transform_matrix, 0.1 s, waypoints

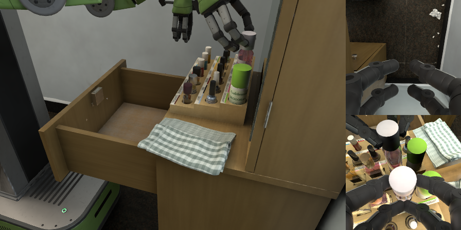R 690 0 349, 62 -16 -77, -26 -97 0, 24, tips 19 -20 146, 18 20 146, -18 5 145, -18 -5 145. L 451 372 211, 0 0 -100, -1 100 0, 12, tips 18 14 147, 18 -14 146, -18 -14 146, -18 14 147. Base. Camera 725 -613 564, -24 78 -57, 95 30 1
right matrix: 0.739 -0.258 0.622 0.690 -0.200 -0.966 -0.164 0.000 0.643 -0.003 -0.766 0.349; gripper: 0.024; thumb: 0.019 -0.020 0.146; index: 0.018 0.020 0.146; middle: -0.018 0.005 0.145; ring: -0.018 -0.005 0.145
left matrix: -1.000 -0.006 0.001 0.451 -0.006 1.000 -0.002 0.372 -0.001 -0.002 -1.000 0.211; gripper: 0.012; thumb: 0.018 0.014 0.147; index: 0.018 -0.014 0.146; middle: -0.018 -0.014 0.146; ring: -0.018 0.014 0.147
base: 0.000 0.000 0.000

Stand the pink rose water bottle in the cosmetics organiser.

right matrix: 0.739 -0.258 0.623 0.690 -0.200 -0.966 -0.164 0.000 0.644 -0.003 -0.765 0.344; gripper: 0.010; thumb: 0.019 0.000 0.138; index: 0.018 -0.008 0.134; middle: -0.018 -0.019 0.131; ring: -0.018 0.019 0.131
left matrix: -1.000 -0.016 0.002 0.451 -0.016 1.000 0.001 0.372 -0.002 0.001 -1.000 0.212; gripper: 0.011; middle: -0.018 -0.014 0.147
